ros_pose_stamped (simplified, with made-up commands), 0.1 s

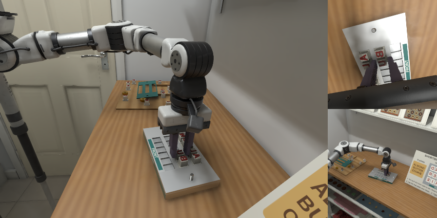R 711 -339 47, 1 1 -100, -100 -4 -1, 26. Base. Camera 571 -640 329, 26 85 -45, 96 -26 5
pose: {position: {x: 0.7107, y: -0.3394, z: 0.0473}, orientation: {x: -0.720, y: 0.694, z: 0.000, w: 0.004}}
gripper: {position: 0.0259}
base: {forward: 0.0000, left: 0.0000, turn_left: 0.000}

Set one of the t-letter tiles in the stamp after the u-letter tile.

pose: {position: {x: 0.7163, y: -0.3167, z: 0.0715}, orientation: {x: -0.720, y: 0.694, z: -0.001, w: 0.004}}
